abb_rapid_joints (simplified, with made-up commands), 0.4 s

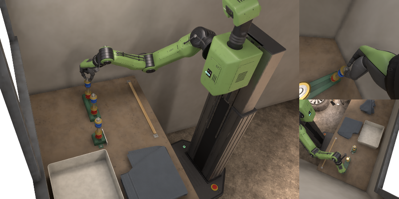R joints 29 32 94 -100 48, 558 -434 982, 1 -1 -100, 53 -85 1, 10, tips 16 29 124, 15 63 125, 7 45 70, -10 42 62. Torso joints 741. Base. Camera 972 683 2109, -41 -55 -73, -86 50 11
MoveAbsJ [28.7,31.5,94.4,-99.8,48.5], v10, fine, tool0;
g_MoveTo 9.9;
Set_thumb [16.5,29.3,124.4];
Set_index [15.4,63.4,125.1];
Set_middle [6.8,44.9,69.7];
Set_ring [-10.5,42.0,61.7];
Set_torso [741.5];
Set_base [0.0,0.0,0.0];

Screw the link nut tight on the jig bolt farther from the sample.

MoveAbsJ [28.7,31.5,94.3,-99.8,48.5], v10, fine, tool0;
g_MoveTo 0.3;
Set_thumb [2.5,37.1,124.7];
Set_index [27.7,56.3,125.5];
Set_middle [6.7,44.8,69.7];
Set_ring [-10.4,42.0,60.9];
